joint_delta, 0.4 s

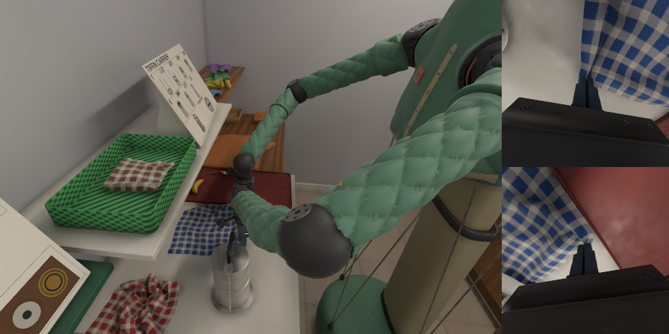R joints 58 30 -94 93 -120 72 -90, 697 -61 47, 0 0 -100, -37 -93 0, 1. L joints 67 35 -110 96 64 -60 87, 669 136 21, -1 -1 -100, 28 -96 1, 2. Torso joints 932. Base. Camera 574 843 827, 9 -84 -54, -99 -12 2

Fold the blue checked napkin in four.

R511514495543513515475499 L527523495548514482474501 T501 B500500500
